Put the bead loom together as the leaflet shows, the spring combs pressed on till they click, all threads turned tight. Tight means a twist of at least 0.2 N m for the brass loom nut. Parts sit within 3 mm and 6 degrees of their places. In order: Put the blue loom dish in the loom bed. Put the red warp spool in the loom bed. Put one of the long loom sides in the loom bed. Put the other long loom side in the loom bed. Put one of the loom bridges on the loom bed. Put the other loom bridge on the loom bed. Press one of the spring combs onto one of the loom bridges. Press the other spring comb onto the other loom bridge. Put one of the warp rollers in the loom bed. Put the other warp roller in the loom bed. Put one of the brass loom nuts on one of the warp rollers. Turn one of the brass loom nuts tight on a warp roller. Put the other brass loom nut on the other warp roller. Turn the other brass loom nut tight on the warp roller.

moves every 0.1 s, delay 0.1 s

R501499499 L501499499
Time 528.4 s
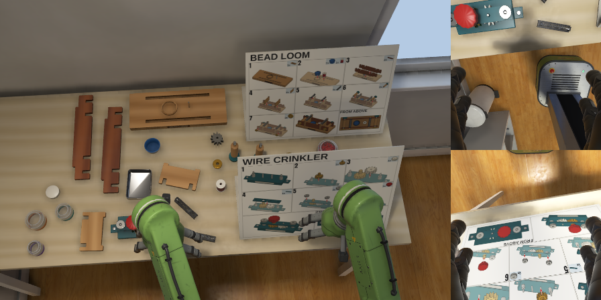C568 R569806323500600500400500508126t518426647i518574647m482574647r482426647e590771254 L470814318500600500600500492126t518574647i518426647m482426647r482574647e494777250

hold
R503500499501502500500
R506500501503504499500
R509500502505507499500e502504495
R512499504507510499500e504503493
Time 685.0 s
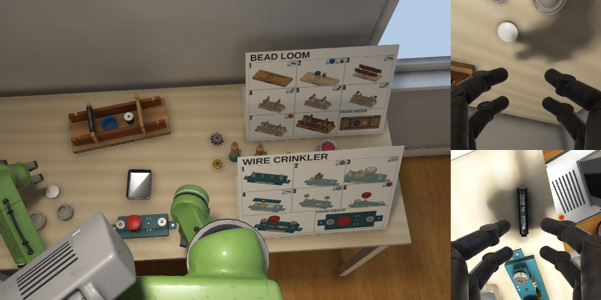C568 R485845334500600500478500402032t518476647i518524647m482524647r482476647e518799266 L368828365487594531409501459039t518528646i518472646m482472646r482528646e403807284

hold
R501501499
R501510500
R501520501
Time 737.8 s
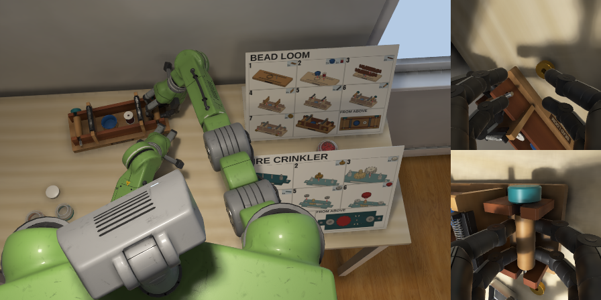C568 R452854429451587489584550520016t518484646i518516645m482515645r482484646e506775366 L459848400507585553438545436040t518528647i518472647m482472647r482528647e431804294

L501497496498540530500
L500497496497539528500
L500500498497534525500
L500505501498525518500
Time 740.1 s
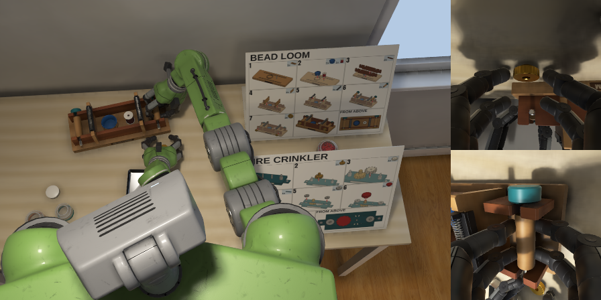C568 R452854429451587489584550520016t518484646i518516645m482515645r482484645e506775366 L458859403496571571400501493035t518525647i518475646m482475646r482525647e429809289

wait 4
Li500500499
hold
hold
Lt500494500i500506500m500505500r500494500
Lt500489500i500511500m500511500r500489500
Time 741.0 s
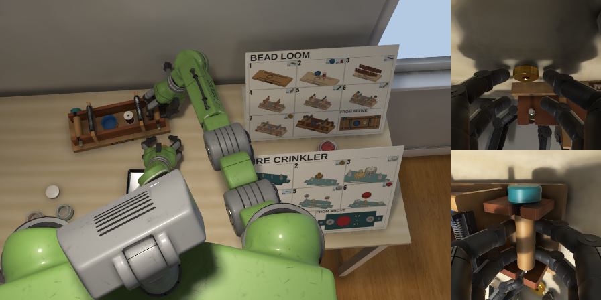C568 R452854429451587489584550520016t518484645i518516645m482515645r482484645e506775366 L458859403496571571400501493033t518524647i518476646m482476646r482524647e429809289

Lt500496499i500504499m500505499r500495499
Lt500499500i500499500m500501500r500499500
Li500499500m500503500r500497500
Lt500495499i500505499m500504499r500495499
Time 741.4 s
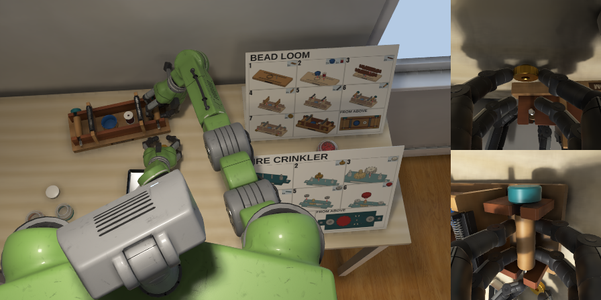C568 R452854429452587489584550520016t518484645i518516645m482515645r482484645e506775366 L458859403496571571400501493026t518520647i518478646m482482646r482518647e429809289

Lt500492497i500511497m500509497r500490497
Lt500490497i500514496m500511496r500489496
Lt500491497m500508497
Lt500491497i500514496
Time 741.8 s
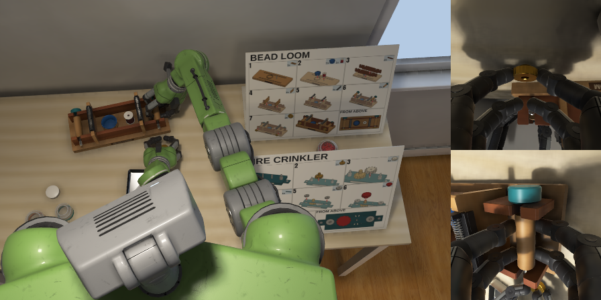C568 R452854429452587489584550520016t518484645i518516645m482515645r482484645e506775366 L458859403496571571400501493022t518518647i518480646m482492643r482507643e429809289

hold
hold
L500491500500495496500
L501484501499489489500
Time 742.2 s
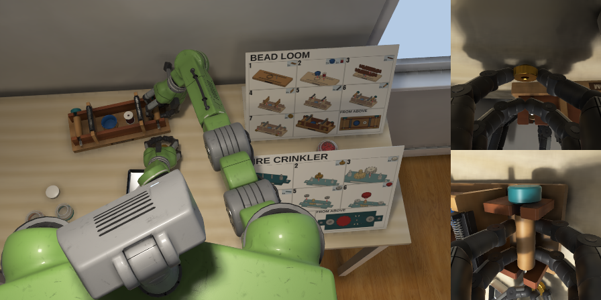C568 R452854429451587489584550520016t518484645i518516645m482515645r482484645e506775366 L458858403495571570400503491022t518518647i518480647m482493643r482507643e429809289

L501484501499480480500
L501490501499472472500
L501494501499468468500
L501497501499467468500
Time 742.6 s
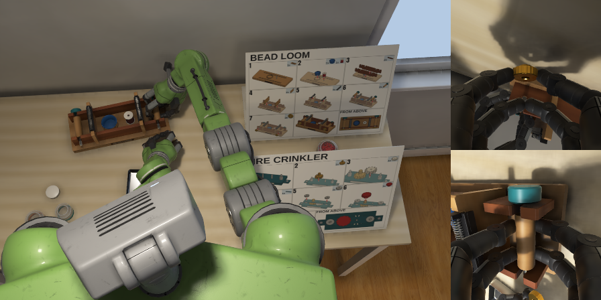C568 R452854429451587489584550520016t518484645i518516645m482515645r482484645e506775366 L458853404497573568417536458022t518518647i518480647m482493643r482507643e429808290

L501499501498467468500
L501499501499466467500
L500499500499467467500
L500500499499467467500
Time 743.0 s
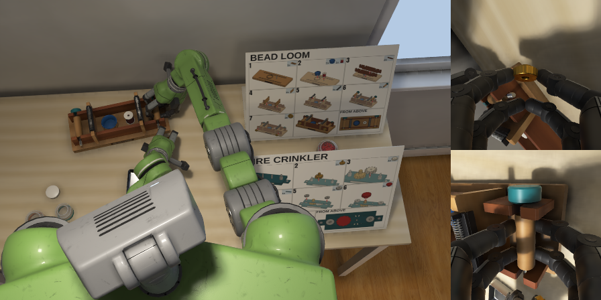C568 R452854429451587489584550520016t518484645i518516645m482515645r482484645e506775366 L458853404500576565469562428022t518518647i518480647m482493643r482507643e430808291

L500500499499467468500
L500500500499467467500
L500500500499467467500
L499499499499467467500
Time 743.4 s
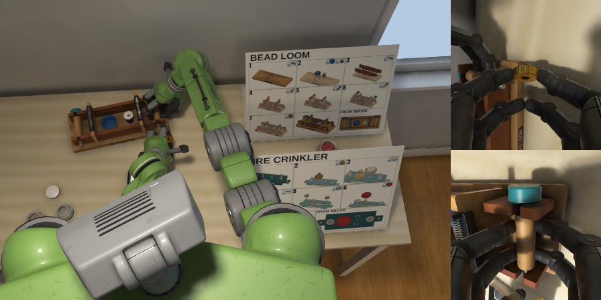C568 R452854429451587489584550520016t518484645i518516645m482515645r482484645e506775366 L458853404505576565533560428022t518518647i518480647m482493643r482507643e430807290

L500500499499467467500
L500500499500467467500
L500500499500467467500
L500501498500466468500
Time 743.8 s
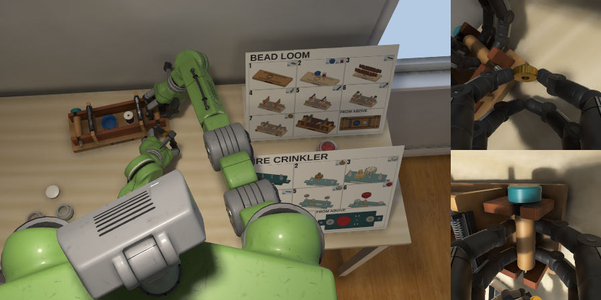C568 R452854429451587489584550520016t518484645i518516645m482515645r482484645e506775366 L458853404509573568584531456022t518518647i518480647m482493643r482507643e429807288

L500502498500466468500
L501502498501467469500
L501503499501468470500
L500505500501471473500
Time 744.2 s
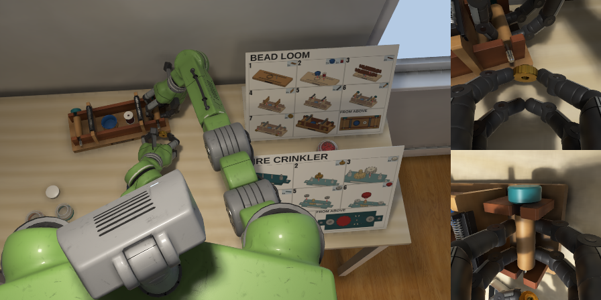C568 R452854429452587489584550520016t518484645i518516645m482515645r482484645e506775366 L458854404508569572599488501022t518518647i518480647m482493643r482507643e428808286

L499507504501479480500
L499507507501487488500
L499505506501494494500
Rm500473488r500529485
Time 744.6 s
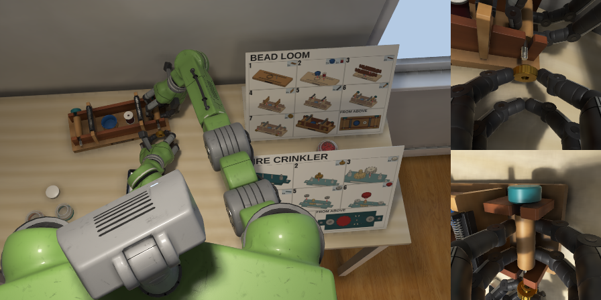C568 R452854429452587489584550520016t518484645i518516645m482515645r482484645e506775366 L458857406506567574592468521022t518518647i518480647m482493643r482507643e428809287

hold
hold
L500499500
L500498502
L500497503
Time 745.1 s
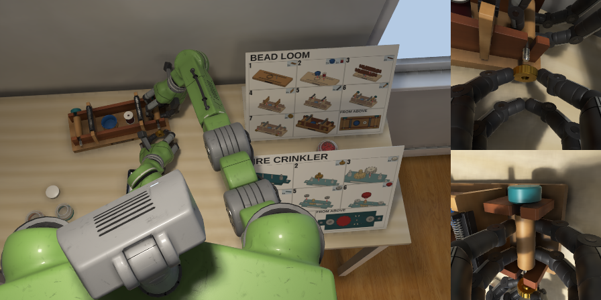C568 R452854429452587489584550520016t518484645i518516645m482516645r482484645e506775366 L458857406506567574592468521022t518518647i518480647m482493643r482507643e428809287

L500497504
L499498504
L499499505
L499500504
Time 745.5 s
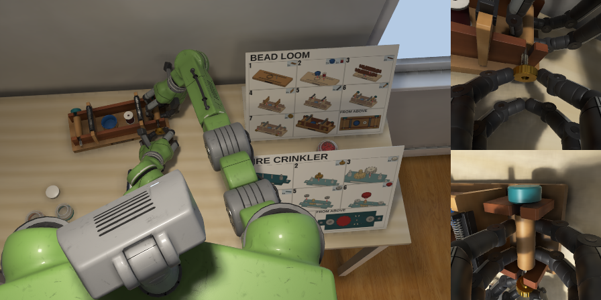C568 R452854429452587489584550520016t518484645i518516645m482516645r482484645e506775366 L457856408506567574592468521022t518518647i518480647m482493643r482507643e429809289

hold
hold
hold
L500500502t500487495i500521491m500508496r500492496
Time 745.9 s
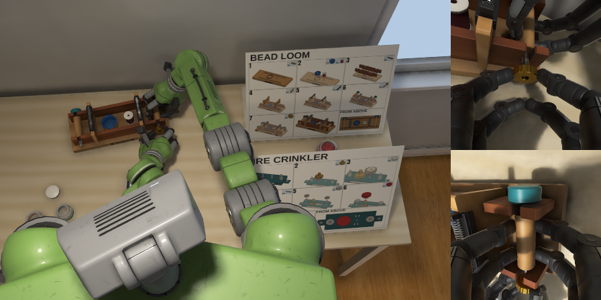C568 R452854429452587489584550520016t518484645i518516645m482516645r482484645e506775366 L457856409506567574592468521022t518518647i518480647m482493643r482507643e429809289

L500500503t500484494i500525489m500512495r500489494
L500500504t500483494i500525489m500512495r500488494
L500499503
hold
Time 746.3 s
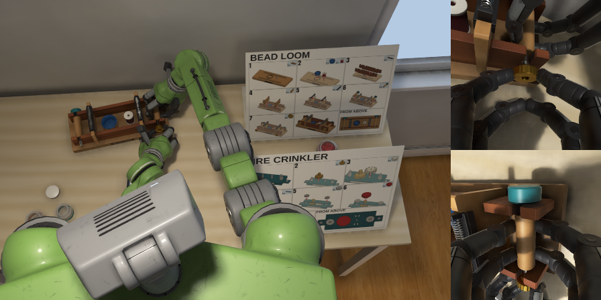C568 R452854429452587489584550520016t518484645i518516645m482516645r482484645e506775366 L457856410506567574592468521021t518517647i518481646m482494642r482506642e430809290

L500499501500500501500
L500499500499500505500
L500499500498500510500
L501500500496500515500
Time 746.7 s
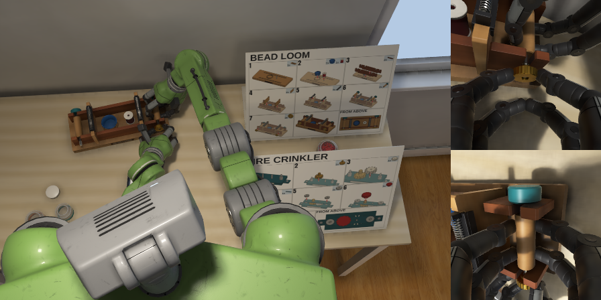C568 R452854429451587489584550520016t518484645i518516646m482516645r482484645e506775366 L457856410502568573594474522021t518517647i518481646m482494642r482506642e430809292

L501500500495500519500
L500499500495500522500
L500499500495500524500
L500499500495499524500
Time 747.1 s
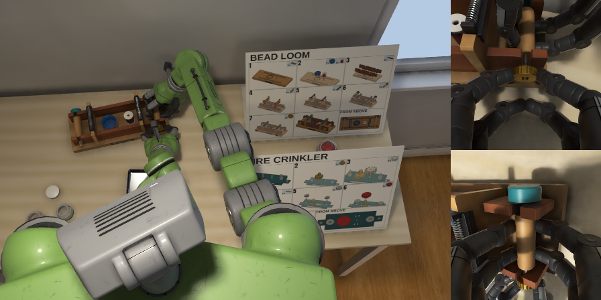C568 R452854429451587489584550520016t518484645i518516646m482516645r482484645e506775367 L456856410481570569597504522021t518517647i518481646m482494642r482506642e433808298

L500499500495499522500
L500499500495500518500
L500499500496500513500t500487495i500519493m500508496r500491496
L500499500498500507500t500496499i500507498m500503499r500497499
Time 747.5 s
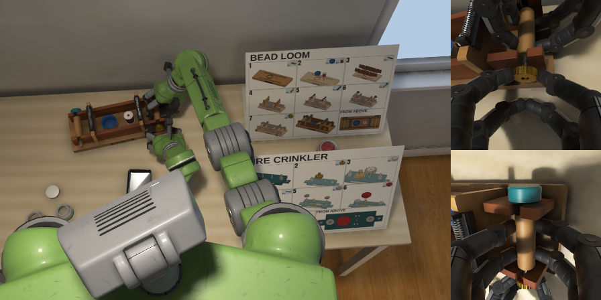C568 R452854429451587489584550520016t518484645i518516646m482516645r482484645e506775366 L456856410463567564593530522021t518517647i518481646m482494642r482506642e438807305

Lt500501500i500499500m500499500r500501500
L500499500500500501500t500501500i500499500m500499500r500501500
Lt500501500i500498500m500498500r500502500
Lt500502500i500498500m500498500r500502500
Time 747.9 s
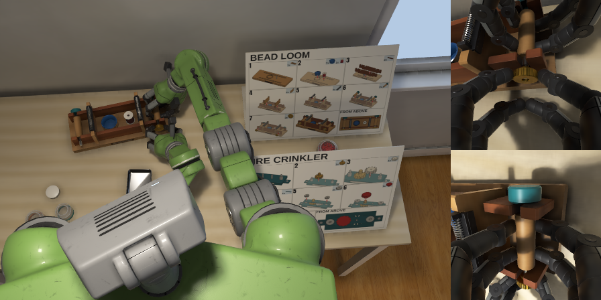C568 R452854429451587489584550520016t518484645i518516645m482516645r482484645e506775366 L456856411461567564592533522025t518520647i518478647m482492643r482508643e439807306

Lt500505500i500495500m500492501r500508501
Lt500504499i500496500m500489502r500511502
Lt500501499i500499500m500489503r500511503
Li500502500m500492502r500508502
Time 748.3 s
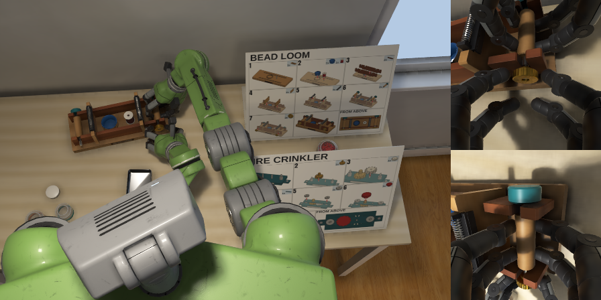C568 R452854429451587489584550520016t518484645i518516645m482516645r482484645e506775366 L455856411461567564592533522033t518524647i518475647m482482645r482518645e439807306

L500500499
Lm500497501
Lr500502501
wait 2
L499499500498499494500
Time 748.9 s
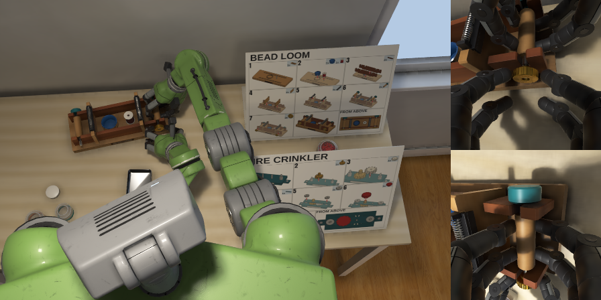C568 R452854429451587489584550520016t518484645i518516645m482516645r482484645e506775366 L455856410461567564592533522031t518523647i518477647m482477647r482523647e439807305

L499499500496498488500
L499499500499498479500
L500499499504499472500
L499500498507500466500
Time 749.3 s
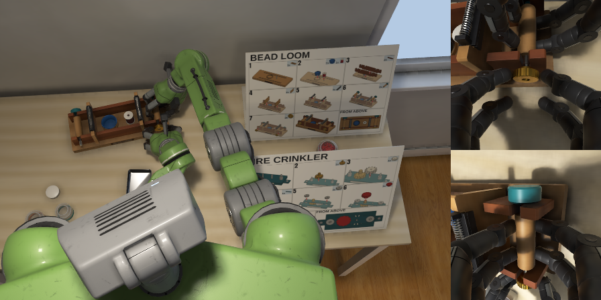C568 R452854429451587489584550520016t518484645i518516645m482516645r482484645e506775366 L456857410479575562597508523030t518523647i518477647m482477647r482523647e435807302

L500499499509500463500t500497500i500503500m500503500r500497500
L499500500509500463500t500495500i500505500m500505500r500494500
L500500500509500467500i500505500m500505500
L500499500507500475500t500498499i500504499m500504499r500496499
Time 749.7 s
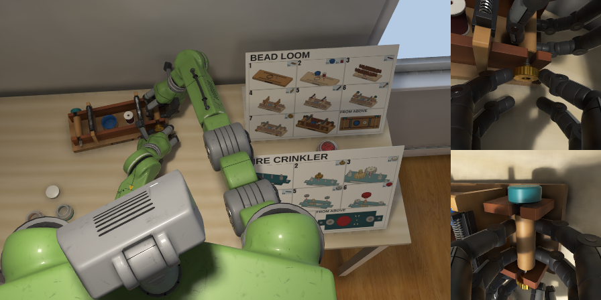C568 R452854429452587489584550520016t518484645i518516645m482516645r482484645e506775366 L457856411516569571588458521025t518520647i518479647m482481647r482519647e430808291

L500499499505500485500t501492497i500513496m500511496r500489496
L500499500501500499500t501486494i500521491m500518492r500482492
L500500500497501512500t500485494i500523490m500518492r500482492
L501500499494501526500t500483494i500524490m500513495r500487494
